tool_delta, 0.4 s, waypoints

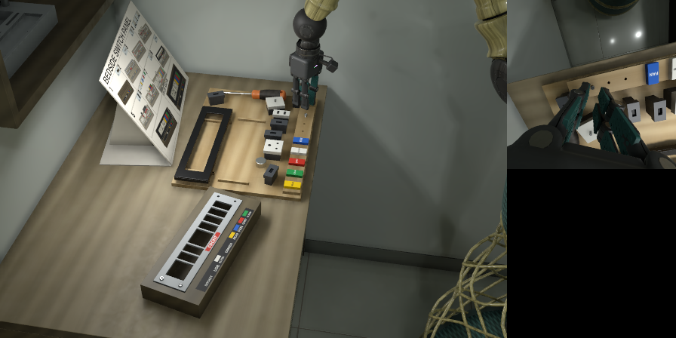R 144 1010 1468, -1 100 0, -64 -1 -77, 18. Base. Camera 1868, 0 65 76, 100 0 0

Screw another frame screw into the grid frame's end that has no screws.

R501501536500501499500 B500500500
